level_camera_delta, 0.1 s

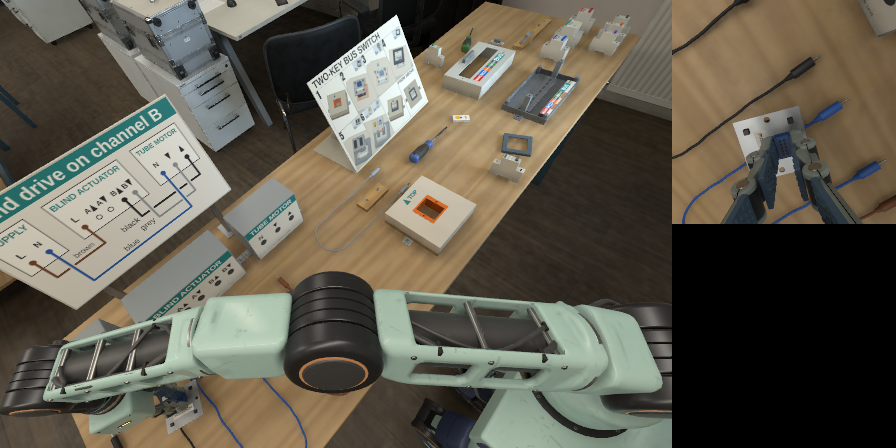R -386 648 52, 0 100 0, -46 0 89, 15. Base. Camera 743, -10 83 55, 99 12 0

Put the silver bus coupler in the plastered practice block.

R525463501500500500495
